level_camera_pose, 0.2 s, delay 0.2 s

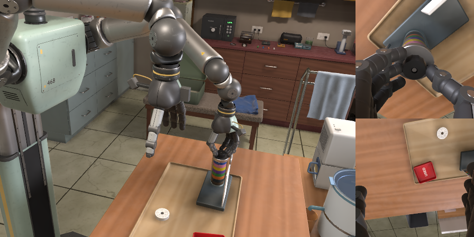R -12 376 668, 0 100 0, 35 0 94, 126, tips 0 -75 145, 23 74 147, 0 74 147, -23 74 147. L 189 595 964, 0 100 0, -88 0 -47, 28, tips 0 23 145, 23 -19 147, 0 -23 147, -23 -19 147. Base. Camera 760, 3 44 90, 100 -6 0
R497594417500600500535500594126t500500500i500500500m500500500r500500500 L547649491500600500412500453028t500500500i500500500m500500500r500500500 B500500500

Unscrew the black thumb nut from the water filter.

L547649491500600500414500449010t500474487i500511495m500518494r500511495
